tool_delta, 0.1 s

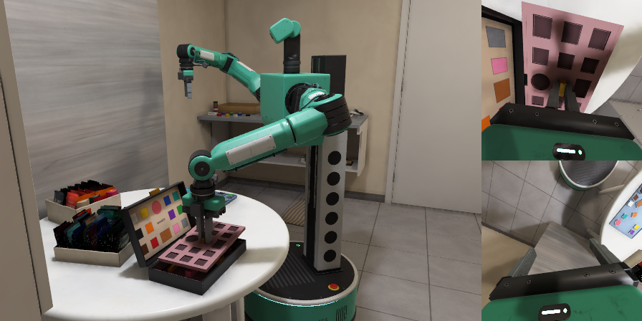R -264 151 1892, 0 100 0, 24 0 -97, 110. L -106 468 959, 0 100 0, 91 0 -42, 11. Base. Camera 1258, 0 25 97, 100 1 0

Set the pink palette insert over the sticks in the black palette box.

R501500500500500500500 L501499506500500500489
